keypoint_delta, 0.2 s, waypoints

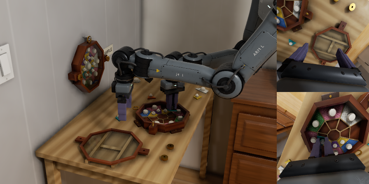R 145 661 1303, 0 100 0, -92 0 -40, 15. L -50 580 1102, 0 100 0, -15 0 -99, 94. Base. Camera 719, 0 42 91, 100 0 0

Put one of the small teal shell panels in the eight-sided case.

R493507496501499502528502514 L500500500 B500500500
